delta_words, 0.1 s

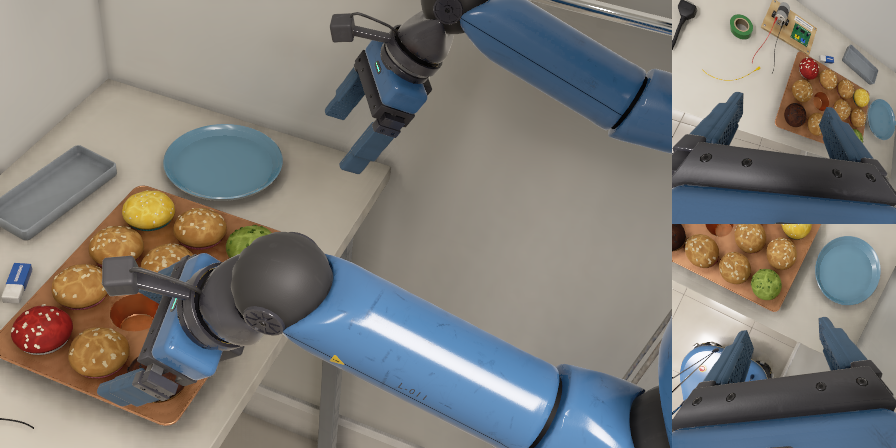R 47 717 939, -48 88 4, -20 -15 97, 81. L -147 682 575, -59 73 34, 23 -26 94, 94. Camera 917, 3 68 74, 100 -5 0

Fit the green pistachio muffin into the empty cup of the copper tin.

R left 48 near 14 tipnear 3 ccw 3 tipright 3 L right 0
